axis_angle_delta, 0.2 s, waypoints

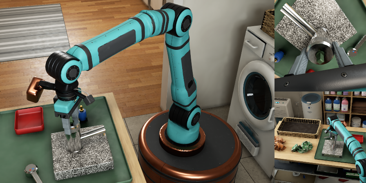R 748 173 1001, 0 0 -100, 74 67 0, 54. Camera 1025 987 1712, -46 -69 -57, -83 55 1

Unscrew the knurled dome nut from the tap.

position: 0.0 0.0 0.2; rotation: 0.00 0.00 1.00 37.0; gripper: 4.4
